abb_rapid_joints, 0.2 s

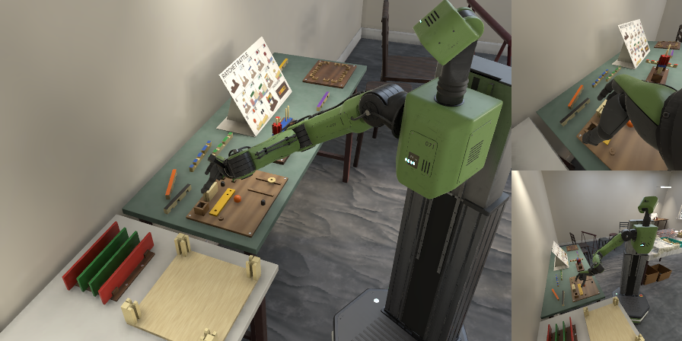R joints 3 52 106 -110 142, 417 -566 154, 46 -42 -78, -67 -74 0, 52, tips 15 1 124, 15 93 125, 7 43 74, -10 40 66. Torso joints 686. Base. Camera 1034 515 1131, -48 -63 -61, -77 63 -5
MoveAbsJ [2.9,51.7,105.8,-109.9,142.4], vmax, fine, tool0;
g_MoveTo 52.0;
Set_thumb [15.0,1.0,124.1];
Set_index [15.4,92.8,125.2];
Set_middle [6.6,43.2,74.5];
Set_ring [-9.8,40.2,65.8];
Set_torso [685.9];
Set_base [0.0,0.0,0.0];

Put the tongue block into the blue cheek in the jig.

MoveAbsJ [2.1,51.0,99.2,-110.0,147.5], vmax, fine, tool0;
g_MoveTo 51.8;
Set_thumb [15.0,1.2,123.9];
Set_index [15.4,93.0,125.2];
Set_middle [6.6,43.2,73.7];
Set_ring [-9.8,40.2,65.1];
